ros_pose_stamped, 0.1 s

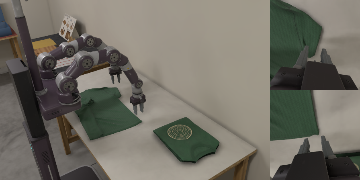R 496 -234 93, 0 0 -100, 100 -3 0, 37. L 578 228 102, -1 0 -100, 98 -22 -1, 39. Base. Camera -292 -1532 1137, 44 74 -50, 84 -54 -6
right_pose: {position: {x: 0.4962, y: -0.2341, z: 0.0930}, orientation: {x: 0.716, y: 0.698, z: 0.001, w: 0.001}}
right_gripper: {position: 0.0375}
left_pose: {position: {x: 0.5779, y: 0.2275, z: 0.1022}, orientation: {x: -0.780, y: -0.626, z: 0.005, w: 0.004}}
left_gripper: {position: 0.0391}
base: {forward: 0.0000, left: 0.0000, turn_left: 0.000}

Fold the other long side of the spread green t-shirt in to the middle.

right_pose: {position: {x: 0.4947, y: -0.2347, z: 0.0835}, orientation: {x: 0.716, y: 0.698, z: -0.003, w: -0.001}}
left_pose: {position: {x: 0.5774, y: 0.2312, z: 0.0897}, orientation: {x: -0.780, y: -0.626, z: 0.007, w: 0.009}}
